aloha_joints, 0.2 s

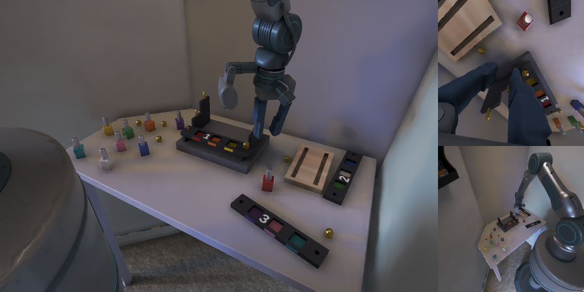R joints 23 55 95 5 31 -61, 565 -210 106, 0 5 -100, -56 83 4, 27. Torso joints 293. Camera 7 -354 475, 73 35 -59, 42 -91 -1
[0.394, 0.956, 1.664, 0.088, 0.539, -1.068, 0.30, 0.293]

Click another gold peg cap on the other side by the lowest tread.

[0.417, 0.983, 1.600, 0.052, 0.567, -1.372, 0.30, 0.293]
